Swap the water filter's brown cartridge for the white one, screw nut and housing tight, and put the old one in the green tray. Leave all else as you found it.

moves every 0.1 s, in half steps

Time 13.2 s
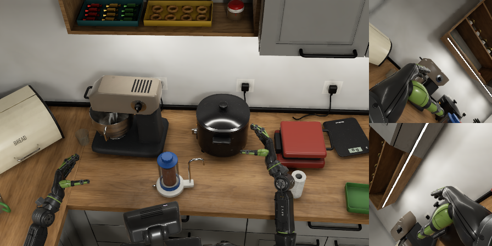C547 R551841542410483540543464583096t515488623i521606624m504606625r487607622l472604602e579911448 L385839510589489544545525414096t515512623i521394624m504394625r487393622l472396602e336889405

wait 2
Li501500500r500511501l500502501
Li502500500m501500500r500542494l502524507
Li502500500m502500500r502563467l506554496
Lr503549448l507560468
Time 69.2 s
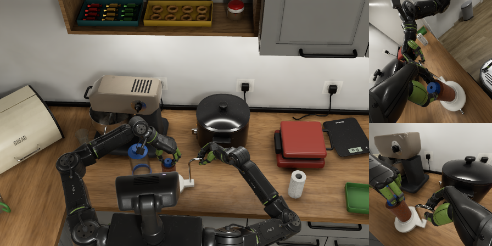C547 R502864534436576497495500600010t515534624i523559626m506559625r490540566l479539560e575855452 L469861533500600500400500499025t515474624i524435625m507432626r490460560l479460554e383819496

L496500498500412500500t502481495i498507498m499512496l500500498
L498500498500416500500t502483495i499506498m499511496r500499498l500499498
L498500498500420502500t502485496e488480495
L496500498500420502500r499499499l500499499
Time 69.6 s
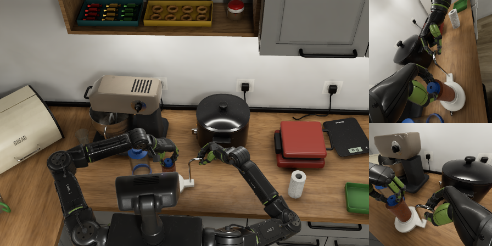C547 R503863534436576497495500600010t515534624i523559626m506559625r490540566l479539560e575855452 L469861533501600500418501442026t515474624i524435625m506431626r490459557l479460552e376813494

L496500498500414502500t502483496i499508498m500514495l500499499
L496500496500410502500t502480494i499509497m500515494r500499499
L496500496500404502500t502479494m500516494r500499499
L498500498500396502500r500499499
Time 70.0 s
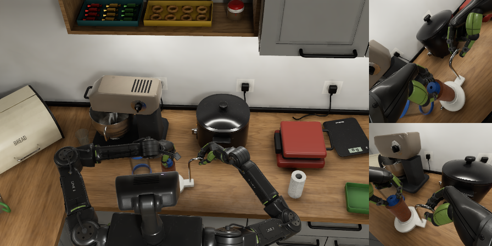C547 R502864534436576497495500600010t515534624i523559626m506559625r490540566l479539560e575855452 L469861534501600500473501404025t515474624i524435624m506431626r490458556l478459551e383811496

L498500498500390502500t502480494
L498500496500388504500e604494522
L498500496498388504500e609474515
L499500494498388502500e610450505
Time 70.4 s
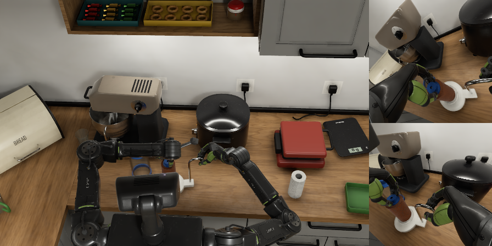C547 R502864534436576497495500600010t515534624i523559626m506559625r490540566l479539560e575856452 L469861534501600500552500415025t515474624i524436624m506431626r490458556l478459551e403808501

L498500496498388502500e609432493
L496500496500388502500e606456488
L498498496500388500500t503479494r500499500
L498498496498388500500e577524491
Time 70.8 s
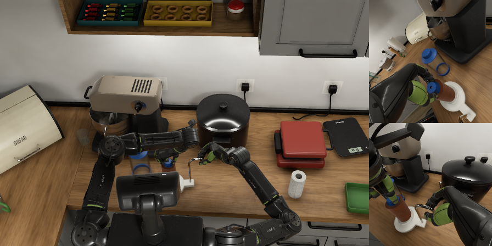C547 R503864534436576497495500600010t515534624i523559626m506559625r490540566l479539560e575855452 L469861534500600501598500480025t515474624i524436624m506431626r490457556l478459551e423800499

L498500496498388500500e578508483
L498500496500390500500e579494478
L500498496500422498500e556496483
L500498498500466498500
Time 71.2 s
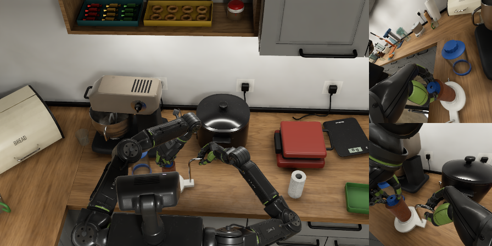C547 R503864534436576497495500600010t515534624i523559626m506559625r490540566l479539560e575855452 L469861533500600500589500545025t516474624i524436624m506431626r490457556l478459551e437800495

hold
hold
Lt502482495i498507498m499514494
Lt501492498i499503499m500506498
L498498496t500501500i500499500m500499500
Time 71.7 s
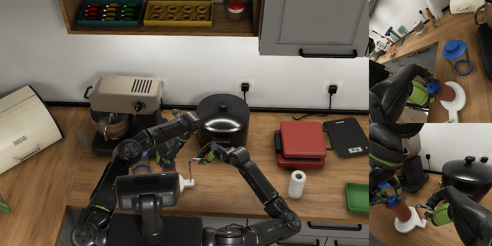C547 R502864534436576497495500600010t515534624i523559626m506559625r490540566l479539560e575855452 L469861534500600500589500545025t516474624i523435624m506431626r490457556l478459551e437800495

Lt500503500i501498500m500497500
Lt500504500i500496500m500495500
Lt500504500i500496500m500495500
hold
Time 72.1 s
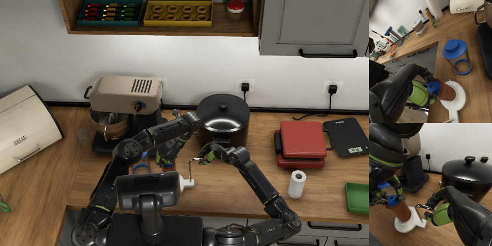C547 R503864534436576497495500600010t515534624i523559626m506559625r490540566l479539560e575855452 L469861533500600500589500545034t516478624i524431624m506427626r490457556l478459551e437800495

Lr500502503l500500502
Lt499501500i500498500m500500499r500503504l500501503
L496498498500532500500m500501499r500502507l501502506e489500505
L496500498500578500500i500498501l500501504e459498512
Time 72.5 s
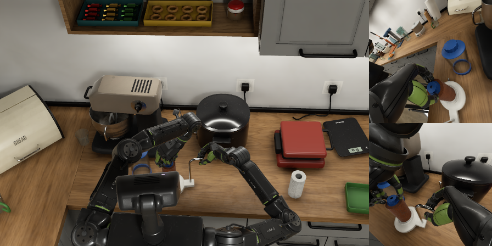C547 R503864534436576497495500600010t515534624i523559626m506559625r490540566l479539560e575855452 L469861533500600500593500537037t515479624i524428625m506426625r490460561l478460554e436800496

L496498496500606500500r500500504l500500502e436508520
L498496498500612498500l500500502
L498496500500610498500r500500502e437464504
L498498498500610500500
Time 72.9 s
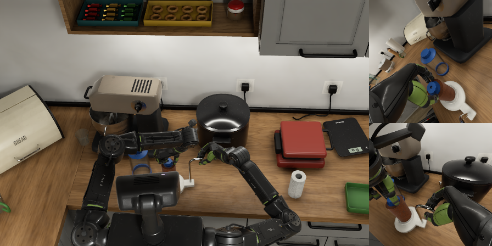C547 R502864534436576497495500600010t515534624i523559626m506559625r490540566l479539560e575855452 L469861534500600500591500459038t515479624i524427626m506426625r490460565l478460558e421797498

L498498496500610500500l500500501
L496498496500610500500
L496498496500612500500
L496500498498612500500l501500501e401500488
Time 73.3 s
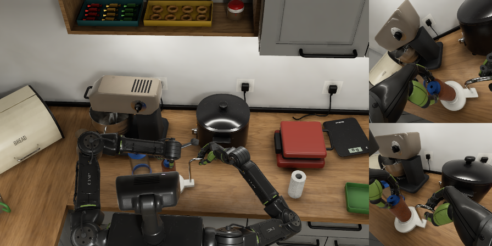C547 R503864534436576497495500600010t515534624i523559626m506559625r490540566l479539560e575855452 L469861533500600500531500405038t515479624i524427626m506426625r490460566l478460559e403793498

L498500498498610498500
L498498496498610498500e409516481
L498498496500602498500
L498498500500590498500
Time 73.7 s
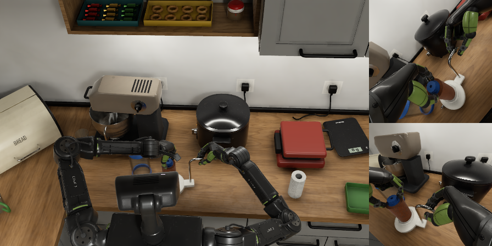C547 R502864534436576497495500600010t515534624i523559626m506559625r490540566l479539560e575855452 L469861533499600500453500412038t515479624i524427626m506426625r490460566l479460559e384795494

L498498500498580498500
L498498500498574498500
L498498500498572498500
L500498500500570498500
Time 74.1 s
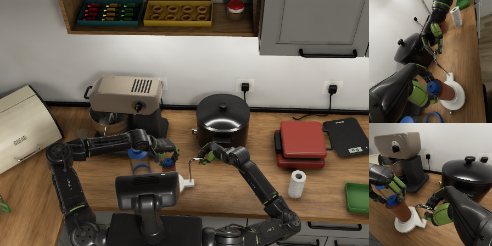C547 R502864534436576497495500600010t515534624i523559626m506559625r490540566l479539560e575855452 L469861533500600500413500451038t515479624i524427626m506426625r490460566l479460559e378801493

L500498500500576498500e511580515
Re498502502 L500498498500584500500e528602519
L498500498500592500500e556594524
L498500498500602500500
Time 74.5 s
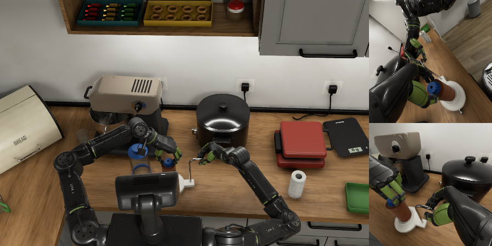C547 R502864534436577497495500600010t515534624i523559626m506559625r490540566l479539560e575855452 L469861534500600500400500509038t515479624i524427626m506426625r490460566l479460559e383819496

L498500498500596500500
L500498496500556500500
L500496496502518500500
hold
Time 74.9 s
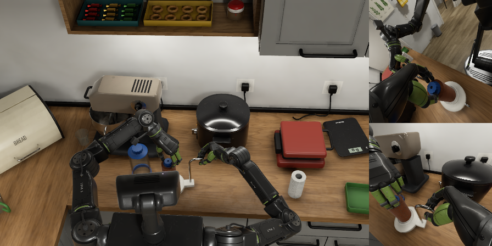C547 R503864534436576497495500600010t515534624i523559626m506559625r490540566l479539560e575855452 L469861533501600500414501551038t515479624i524427626m506426625r490460566l479460559e394821499

hold
L496498500500500502500
Lt500498500i500503500m500502500
Lt500495500i500506500m500504500
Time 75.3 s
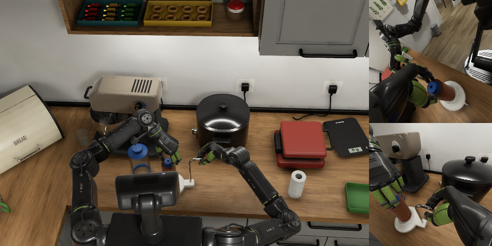C547 R502864534436576497495500600010t515534624i523559626m506559625r490540566l479539560e575855452 L469861533500600500414500551037t515479624i524428626m506427625r490460566l479460559e395821500

Lm500504500
Lt500496500i500505500m500504500
Lt500501500m500504500
Lt500499500m500501500
Lt501485497i499507498m500506498r500500499l500500499
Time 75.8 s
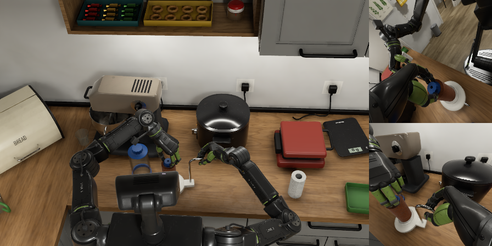C547 R502864534436576497495500600010t515534624i523559626m506559625r490540566l479539560e575855452 L469861533500600500414500551029t515476624i524434626m506431625r490460566l479460559e395821500

Lt502473491i498513495m500512495r500500497l500500497
Lt503470489i497515495m499514494
L498498498500468500500t503472490m499515494r500500497l501500497
L498500498502422500500t502474491r500500497e431492483
